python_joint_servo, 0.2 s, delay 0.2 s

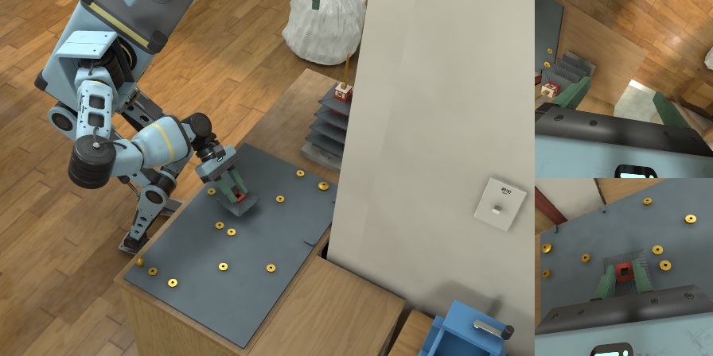R joints 134 72 -121 137 -151 80 103, 491 -367 826, 66 -31 -68, -42 -91 0, 29. L joints 151 22 -84 64 108 -115 48, 566 162 1130, 0 0 -100, 0 100 0, 110. Torso joints 315. Base. Camera 854 -1401 2143, -17 64 -75, 96 29 2
right.servo_j([2.343, 1.250, -2.103, 2.397, -2.628, 1.403, 1.795])
right.gripper.move(0.029)
left.servo_j([2.635, 0.377, -1.474, 1.120, 1.885, -2.005, 0.834])
left.gripper.move(0.110)
torso.move(0.315)
base.move(0.000, 0.000, 0.000)

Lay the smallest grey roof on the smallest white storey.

right.servo_j([2.505, 1.013, -1.969, 2.353, -2.316, 1.537, 1.807])
right.gripper.move(0.020)
left.servo_j([2.639, 0.375, -1.472, 1.117, 1.885, -2.009, 0.834])
torso.move(0.313)
